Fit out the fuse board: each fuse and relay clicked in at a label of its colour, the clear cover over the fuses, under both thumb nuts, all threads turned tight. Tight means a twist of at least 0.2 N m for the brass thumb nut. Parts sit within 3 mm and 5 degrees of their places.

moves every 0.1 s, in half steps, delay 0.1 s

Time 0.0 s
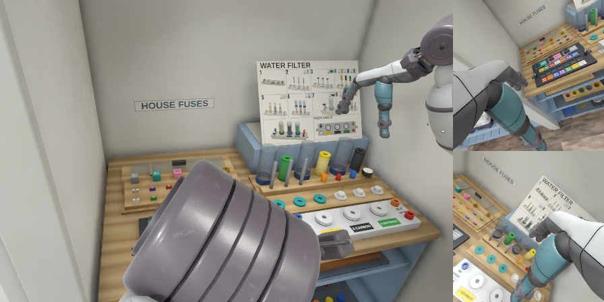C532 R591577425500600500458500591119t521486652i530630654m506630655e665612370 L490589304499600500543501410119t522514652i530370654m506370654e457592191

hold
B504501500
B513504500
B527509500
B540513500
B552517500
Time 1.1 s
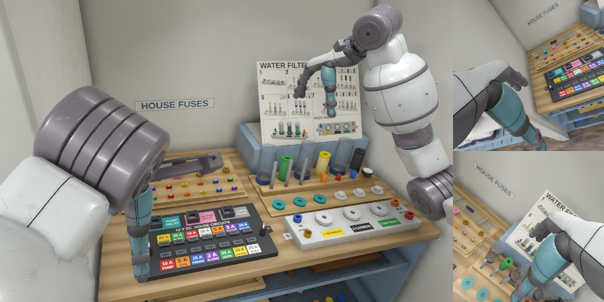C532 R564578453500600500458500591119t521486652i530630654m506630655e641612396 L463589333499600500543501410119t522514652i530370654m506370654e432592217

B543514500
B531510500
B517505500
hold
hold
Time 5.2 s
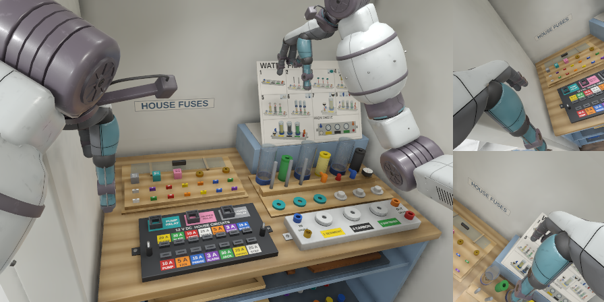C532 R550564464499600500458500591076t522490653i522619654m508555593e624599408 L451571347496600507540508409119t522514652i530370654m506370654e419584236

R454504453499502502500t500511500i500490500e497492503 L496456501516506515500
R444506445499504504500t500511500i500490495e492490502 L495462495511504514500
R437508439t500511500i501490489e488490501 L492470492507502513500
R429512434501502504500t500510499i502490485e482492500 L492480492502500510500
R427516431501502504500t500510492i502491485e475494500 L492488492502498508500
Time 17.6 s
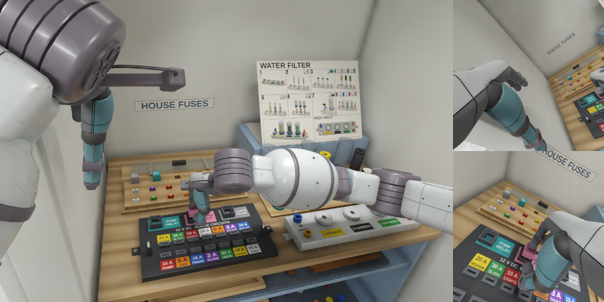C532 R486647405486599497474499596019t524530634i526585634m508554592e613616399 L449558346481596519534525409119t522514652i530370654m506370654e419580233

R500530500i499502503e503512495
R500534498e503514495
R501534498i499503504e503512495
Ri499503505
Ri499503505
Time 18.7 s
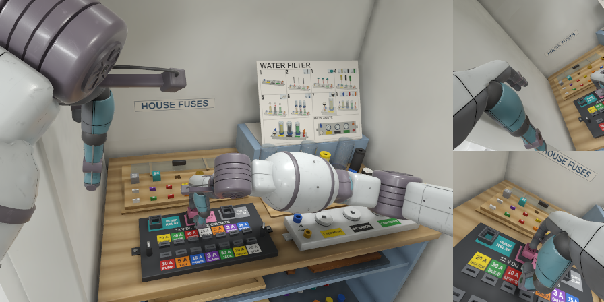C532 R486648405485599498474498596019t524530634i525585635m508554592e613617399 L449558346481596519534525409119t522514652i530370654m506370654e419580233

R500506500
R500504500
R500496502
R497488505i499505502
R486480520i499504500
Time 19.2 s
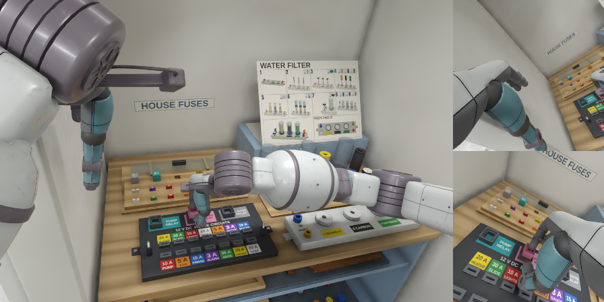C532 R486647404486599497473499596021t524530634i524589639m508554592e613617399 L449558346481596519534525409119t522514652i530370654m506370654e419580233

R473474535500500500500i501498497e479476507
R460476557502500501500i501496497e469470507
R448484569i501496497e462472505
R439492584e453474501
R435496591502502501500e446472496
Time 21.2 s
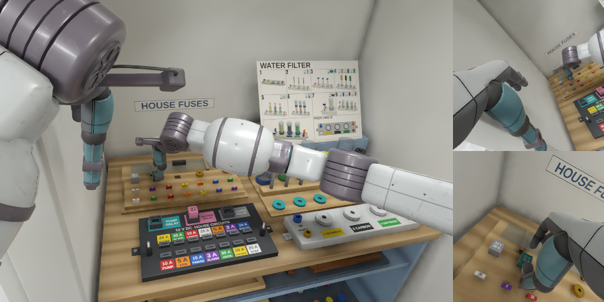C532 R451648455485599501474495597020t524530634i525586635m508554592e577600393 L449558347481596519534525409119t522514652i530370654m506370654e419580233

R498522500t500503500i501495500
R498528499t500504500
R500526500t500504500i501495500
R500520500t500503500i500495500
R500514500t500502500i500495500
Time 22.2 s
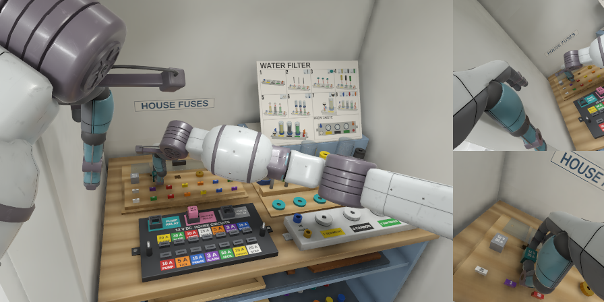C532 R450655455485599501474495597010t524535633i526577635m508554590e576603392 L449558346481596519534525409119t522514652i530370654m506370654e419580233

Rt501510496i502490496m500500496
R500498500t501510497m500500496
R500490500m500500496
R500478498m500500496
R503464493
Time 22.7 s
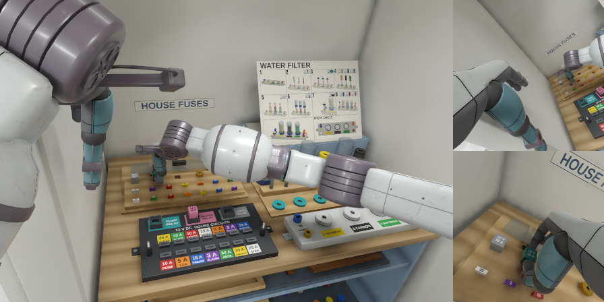C532 R450654455485599501474495597009t524536633i527577635m509554584e576603392 L449558347481596519534525409119t522514652i530370654m506370654e419580233

R504454483500502500500m500500496e511482514
R507452459
R512456436
R517468414m500501498
R518476401498502499500e527514508
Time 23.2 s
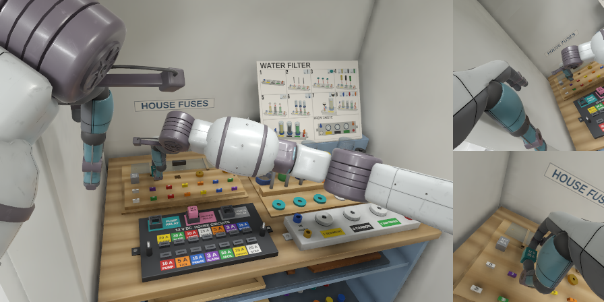C532 R452643445484599502475494597009t524536633i527577635m509554579e580601395 L449558347481596519534525409119t522514652i530370654m506370654e419580233

R519486395e521516503
R518492393e516518500
R519502397e511522495
R519508403498502499500e507522494
R516512416
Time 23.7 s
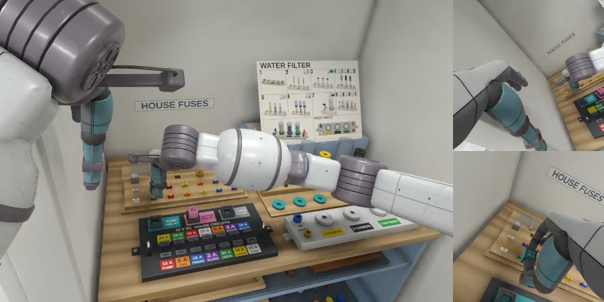C532 R457640419484599502476495597010t524536633i527577635m509555578e586606396 L449558346481596519534525409119t522514652i530370654m506370654e419580233

R512516429
R508522447
R505526458500502498500
R503524477500502498500
R502518489
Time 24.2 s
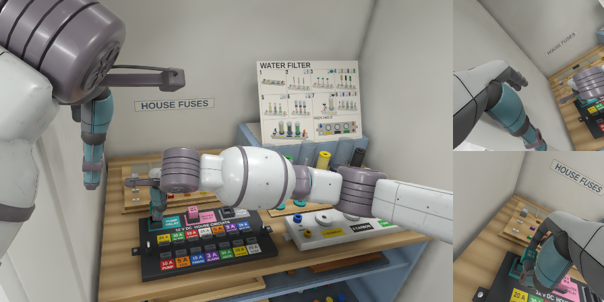C532 R459645404484599502478495597010t524536633i527577635m509555578e587612393 L449558347481596519534525409119t522514652i530370654m506370654e419580233

R502512500
hold
hold
hold
R500504500
R500508500
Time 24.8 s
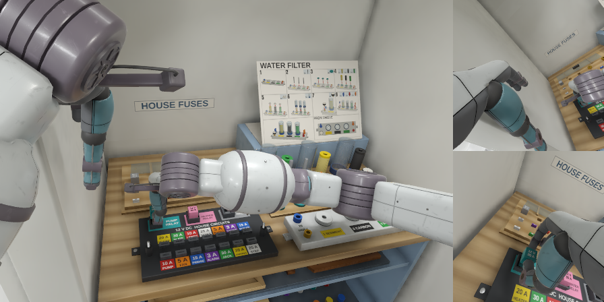C532 R459647403485599501478495597010t524536633i527577635m509555578e587613392 L449558347481596519534525409119t522514652i530370654m506370654e419580233

R500514500e502500501
R500514502
R500512502
R500508500
R500504498
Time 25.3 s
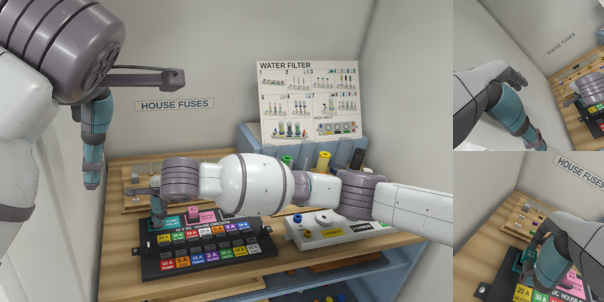C532 R459650404485599501478496597010t524536633i527577635m509555578e587614392 L449558347481596519534525409119t522514652i530370654m506370654e419580233

hold
R500502500
hold
Rt501508497i501492497
Rt500503499i500497499
Rt500499500i500501500
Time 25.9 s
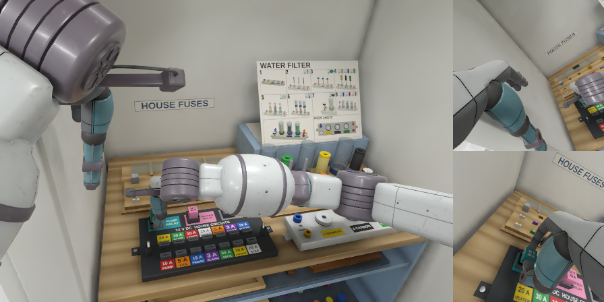C532 R459650404485599501478495597010t524536633i527577635m509555578e587614392 L449558347481596519534525409119t522514652i530370654m506370654e419580233

hold
Rt500499500
Rt500498500i500501500
Rt500496500i500503500
Rt500492502i499508500m500499504
Rt500495500m500499507
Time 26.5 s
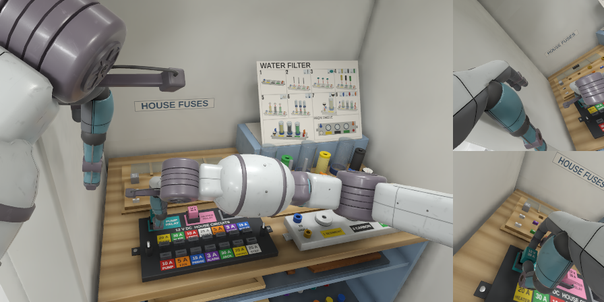C532 R459650403485599501478496597015t524532633i527580635m509555578e587614392 L449558347481596519534525409119t522514652i530370654m506370654e419580233

Rt500499500m500501509
R500498500t500502499i499501500m500500508
R500488500m500500507
R500476500m500499505
R500468500498498499500t500501500m500500503
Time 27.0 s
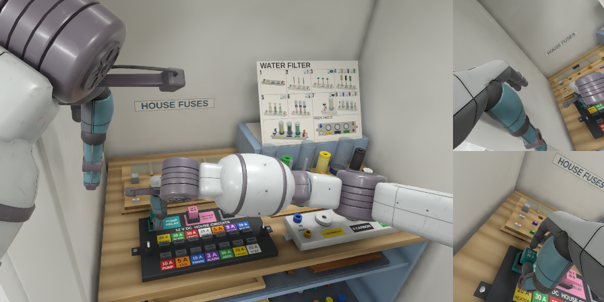C532 R459649404485599501478495597020t524530633i525586635m509555590e587614392 L449558347481596519534525409119t522514652i530370654m506370654e419580233

R500468498496496499500m500500502
R503476485494494499500
R508490472494494499500e505496503
R507504470496496499500
R505510478
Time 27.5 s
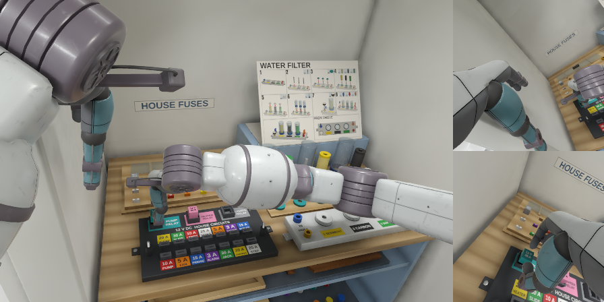C532 R460643400485599497474499597020t524530633i525586635m509554593e587612393 L449558347481596519534525409119t522514652i530370654m506370654e419580233

R501516487
R501518496
R500520500
R500520500
R500522500
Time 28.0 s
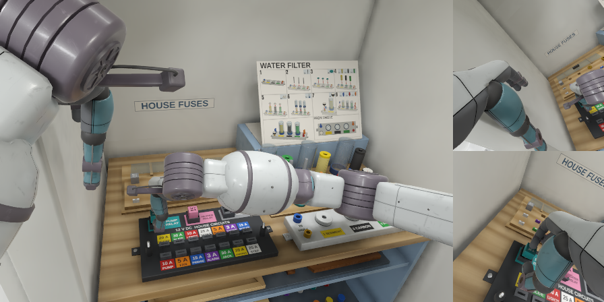C532 R461647397485599496474500597019t524530633i525585634m509554593e588614393 L449558346481596519534525409119t522514652i530370654m506370654e419580233

R500528500
R500532500i500502502
R500534500i499502503
R502534500i499503504
Ri499503505
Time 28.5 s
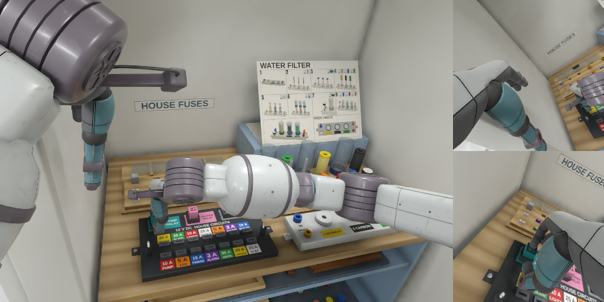C532 R461648398484599498474498597019t524531633i526585632m509554593e588615392 L449558346481596519534525409119t522514652i530370654m506370654e419580233

R500524498i499503505
R500524498i499503506
hold
R500518498i498504506
R500512498i498504506
R500508498i498504506
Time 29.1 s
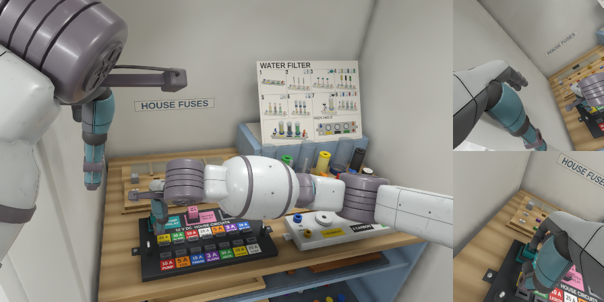C532 R461649398484599498474498597019t524531633i526585634m509554593e588616392 L449558346481596519534525409119t522514652i530370654m506370654e419580233

R500506500
R500506500i499505504
R498506500i499505502e499494504
R498498500
R497488505i499504501
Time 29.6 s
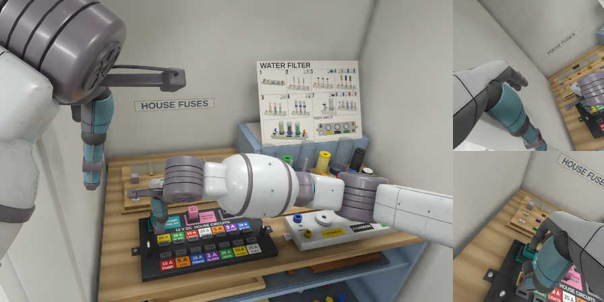C532 R461647397485599497474499597019t524531633i525586637m509554593e588615392 L449558346481596519534525409119t522514652i530370654m506370654e419580233

R490478521500500500500
R480474537i501498498
R470478556502500500500i501497497
R461484573i501497497e474468502
R455490588502500501500e469464501
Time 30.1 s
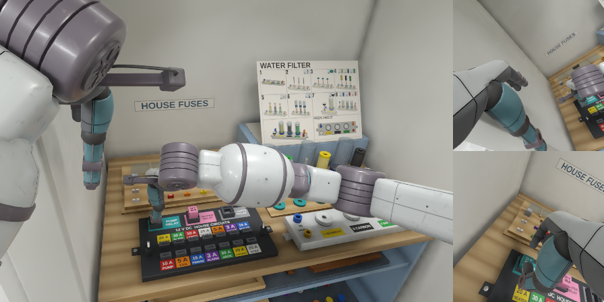C532 R457643404486599497474499597020t524530633i525588637m509554593e585611393 L449558346481596519534525409119t522514652i530370654m506370654e419580233

R448494596502500501500e464464496
R447500600e457468489
R449504598502500501500e452464486
R450506596505500503500e453442492
R453508589e454424496
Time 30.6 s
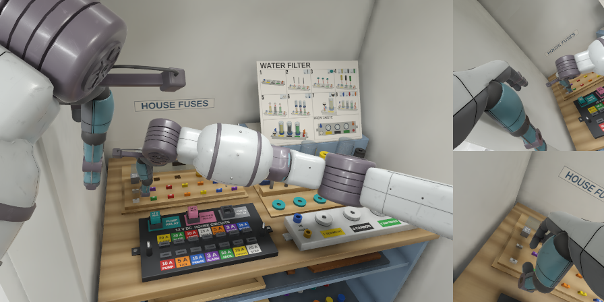C532 R445642428486599497474499596020t524530633i525586635m509554593e574601391 L449558347481596519534525409119t522514652i530370654m506370654e419580233

R459510579505502503500e453426490
R466514567e453440484
R473516553505500503500e459460481
R481520541e466482479
R489520525
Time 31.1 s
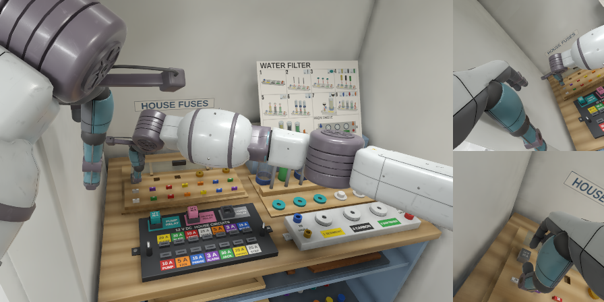C532 R435645446486599500474497596020t524530633i525586635m509554593e561585388 L449558347481596519534525409119t522514652i530370654m506370654e419580233

R494520512
hold
hold
hold
hold
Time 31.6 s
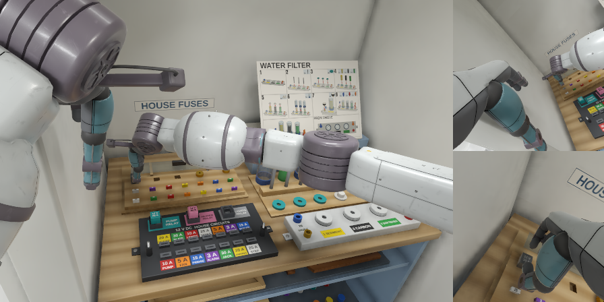C532 R434648450485599501474495596020t524530633i525586635m509554593e558585385 L449558347481596519534525409119t522514652i530370654m506370654e419580233

R500514498i500498500
R498524500t500504500i500495500
R498530500
R500524500t500504500i501495500
R502518500i501495500
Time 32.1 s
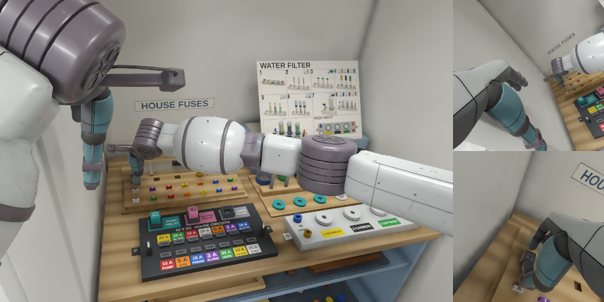C532 R433653450485599501474495596014t524533633i526582635m509554593e557587384 L449558347481596519534525409119t522514652i530370654m506370654e419580233

R502512500t500502500i501495500
R500506500t500502500i501495500
Rt500501499i500498499m500500499
Rt501505497i501495497m500499496
Rt501508496i501492495
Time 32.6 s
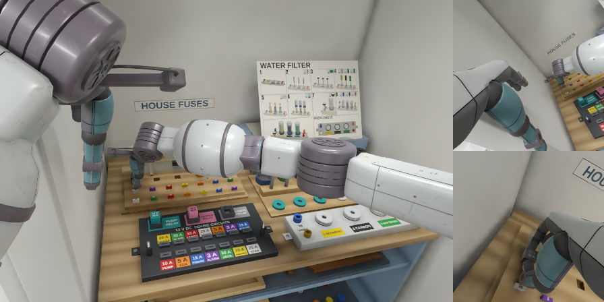C532 R434654450485599501474495596011t524535633i527578635m509554593e557589384 L449558346481596519534525409119t522514652i530370654m506370654e419580233

Ri501492496m500500496
Rt501509497i502490497m500500496
R500498502i502490497m500500496
R500490500m500500496
R500478500500502500500m500500496
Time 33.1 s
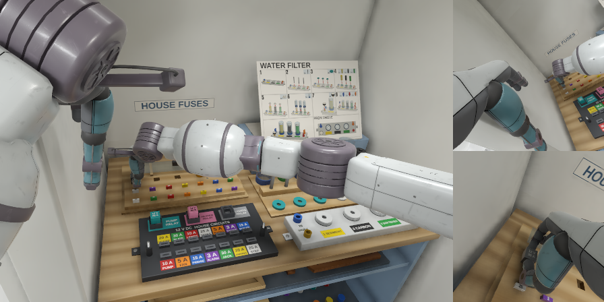C532 R434654450485599501474495596009t525536633i527577635m509554586e557589384 L449558346481596519534525409119t522514652i530370654m506370654e419580233

R511464495
R526454490m500500496
R553456480e576484561
R575460470e600486569
R594472462m500501498e612494569
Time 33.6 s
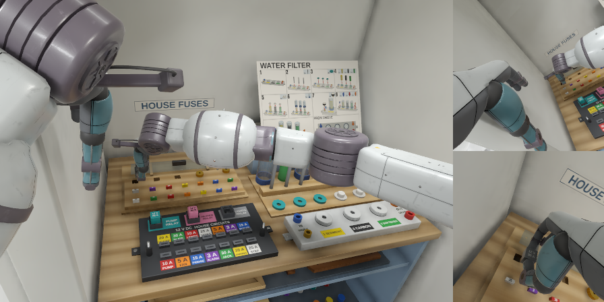C532 R440645447484599502475494597009t525536633i527577635m509554580e566586391 L449558346481596519534525409119t522514652i530370654m506370654e419580233

R603478458498502499500e616498559
R607486455e612502550
R609488454e610502542
R609492454e607504535
R609496456496502499500e605502529
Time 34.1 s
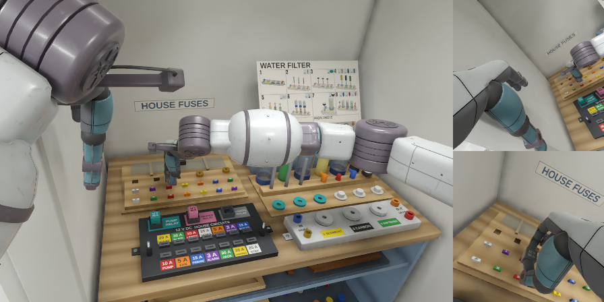C532 R466640436484599503476494597010t525536633i527577635m509555579e595586405 L449558347481596519534525409119t522514652i530370654m506370654e419580233

R609502454e601506522
R609504454e598504516
R605508455e591506512
R600510461e588506508
R588512463497502497500e577508505
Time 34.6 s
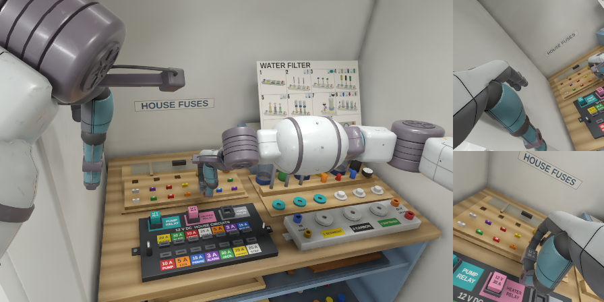C532 R493641424484599502477494597010t525536633i527577635m509555579e621587410 L449558347481596519534525409119t522514652i530370654m506370654e419580233

R577514468e566506501
R560520474e551508499
R545522481e540508497
R526522488
R511518495
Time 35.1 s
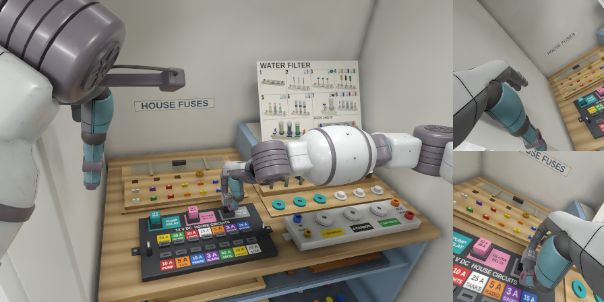C532 R509645418485599501478495597010t525536633i527577635m509555579e637589411 L449558347481596519534525409119t522514652i530370654m506370654e419580233

R503514497
hold
R500500500
hold
hold
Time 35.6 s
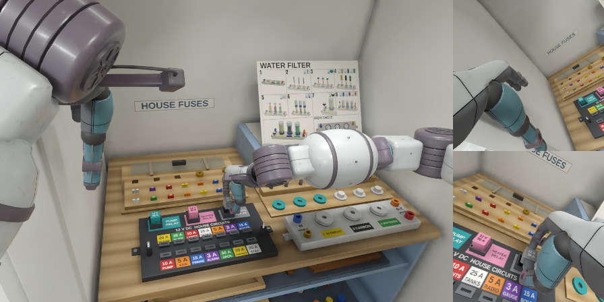C532 R510647417485599501478496597010t525536633i527577635m509555579e638591410 L449558347481596519534525409119t522514652i530370654m506370654e419580233

R500502500500502500500
R500506500502504501500
R500512500
R500514500
R500512502
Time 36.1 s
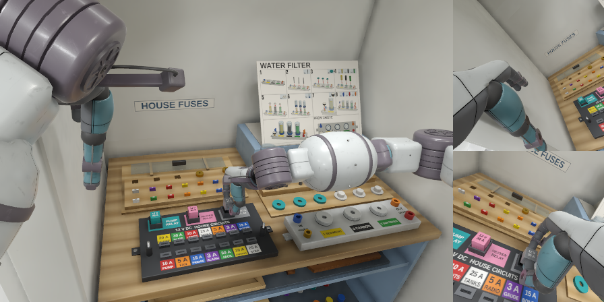C532 R510648417485599502479495598010t525536633i527577635m509555579e638592410 L449558347481596519534525409119t522514652i530370654m506370654e419580233

R500508500
R500504500
hold
R500502500
hold
Rt501507498i500493497m500501500
Rt500502499i500497499m500501500
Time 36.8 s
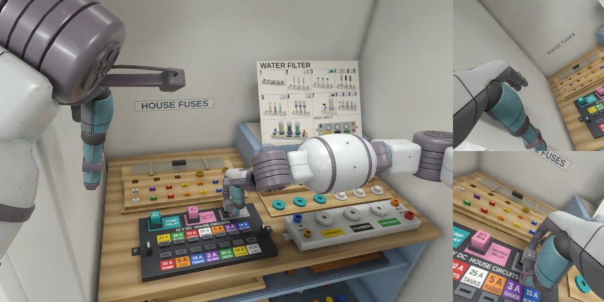C532 R510650417484599502479494598010t525536633i527577635m509555579e638593410 L449558347481596519534525409119t522514652i530370654m506370654e419580233

Rt500499500i501500500m500499500
Ri501501500m500499500
Rt500499500
Rt500499500i500501500
Rt500496500i499503500
Rt500492500i498508499m500500504
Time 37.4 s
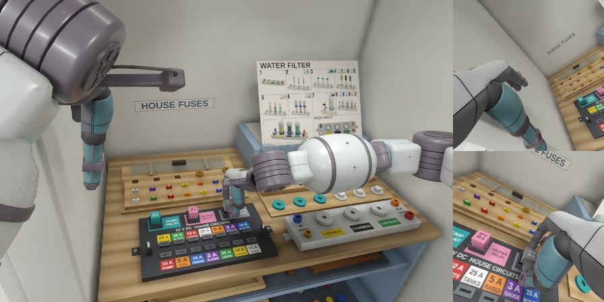C532 R510650417484599502480495598012t525534633i527579635m509555579e638593410 L449558347481596519534525409119t522514652i530370654m506370654e419580233

Ri498508499m500500507
Rt500498500i499505500m500499511
R500498500t500502500m500499509
R500488500t500503500i500499500m500500506
R500478500i500499500m500501503
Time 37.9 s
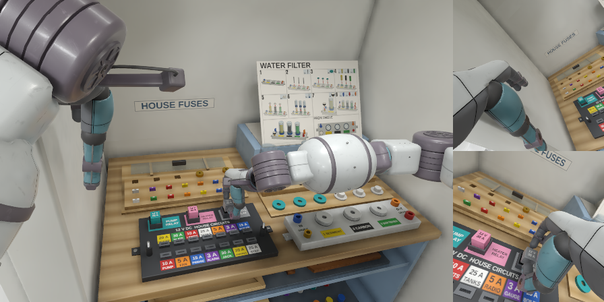C532 R510650417485599502479495598021t524529633i525587635m509553590e638593410 L449558347481596519534525409119t522514652i530370654m506370654e419580233

R500468502498496499500m500501502e503476505
R500466498494492499500e503474505
R503474487493492497500e507480504
R507490470493492497500e506494501
R507502470
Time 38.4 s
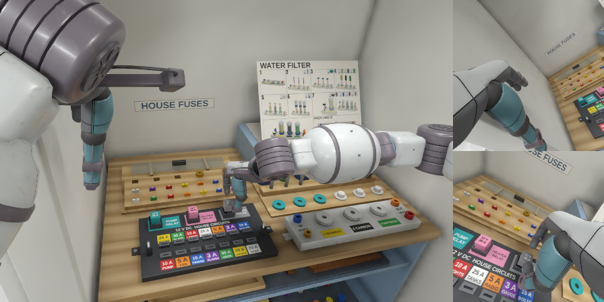C532 R510643415486599498475498597020t524530633i525586635m509555593e639588411 L449558347481596519534525409119t522514652i530370654m506370654e419580233

R505510478498498500500
R503518487
R499518496
R500520500
R500520502
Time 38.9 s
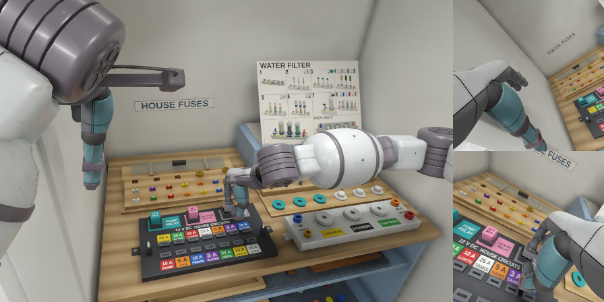C532 R511646411486599497474499596019t524530633i525585635m509555593e640590410 L449558347481596519534525409119t522514652i530370654m506370654e419580233

R500522500
R500526500498500499500
R500530500i499502502
R502534500i499503503e500508498
R501532498i499504505
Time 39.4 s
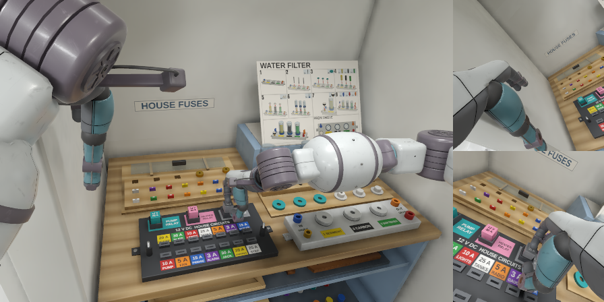C532 R511648412485599498474498596019t524530633i526584632m509555593e640592410 L449558346481596519534525409119t522514652i530370654m506370654e419580233

hold
Ri499504506
Ri498505506
Rt500501500i499503505
R501518498t500505500i500498503
R501512498
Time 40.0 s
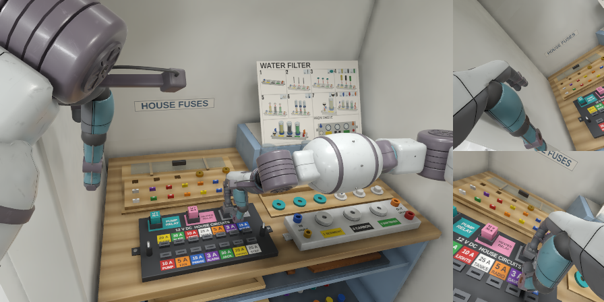C532 R511649412485599498474498596018t524531633i526584633m509555593e640592410 L449558346481596519534525409119t522514652i530370654m506370654e419580233

R500506498t500504500i500497502
R499502496t500503500i500497502
R501502496i500497501
R501500496i500496501
R500492498t500498500i500500501
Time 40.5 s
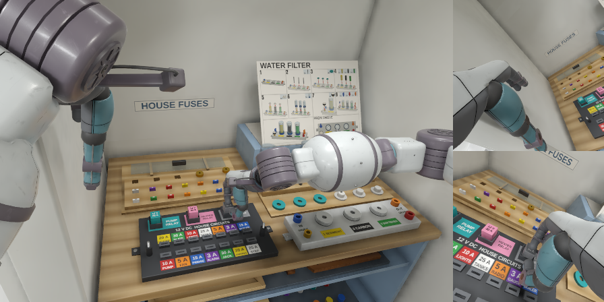C532 R511648412486599497474499596011t525536633i526581635m509555593e640591410 L449558347481596519534525409119t522514652i530370654m506370654e419580233

R498482500500500500500t500501499i500498499m500500499
R495472515t500505498i501494497m500499496
R491468533502500500500t501510497i502490496e497476507
R484474557502500501500t500500501i500500501m500500502e493476506
R478486575502500501500t500499501i500501502m500500502e491484504
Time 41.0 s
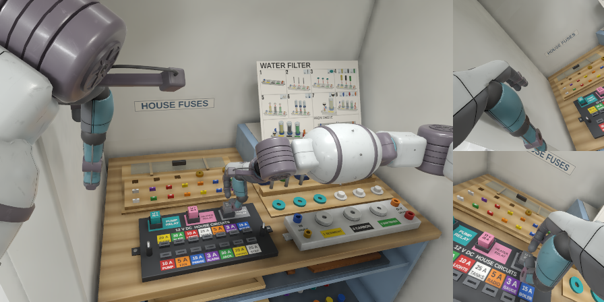C532 R510642416486599497473499596001t525542631i527573632m509554589e639589410 L449558346481596519534525409119t522514652i530370654m506370654e419580233

R475500588t499495502i499505503m500500503e490492502
R477512589502500501500m500500501e486500501
R482524580504502501500e485508499
R484532565e487514497
R488536544e489516496
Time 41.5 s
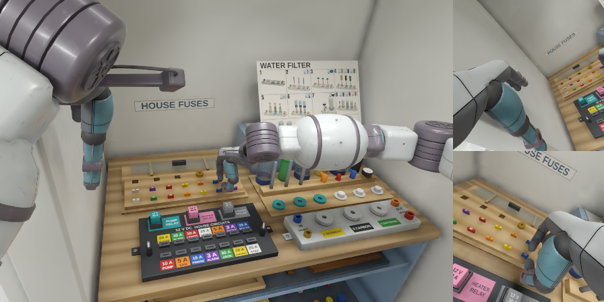C532 R505644436486599499474497597008t524538633i526578635m509554593e636587411 L449558347481596519534525409119t522514652i530370654m506370654e419580233

R492538527504500501500e495518495
R496534511e499518496
R499524504e501512498
hold
R502504500500500502500
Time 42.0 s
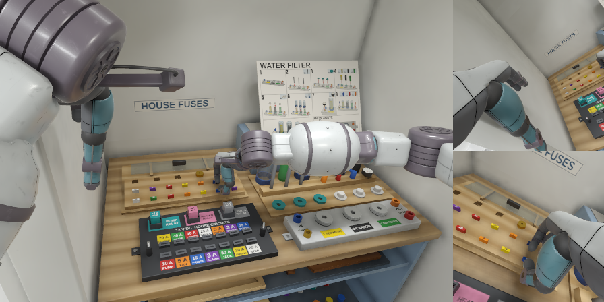C532 R503652442485599501474495596008t524538633i526578635m509554593e634590410 L449558347481596519534525409119t522514652i530370654m506370654e419580233

R500500500
hold
hold
hold
R500508500t500505500i500496500
R500514500t500506500i500495500
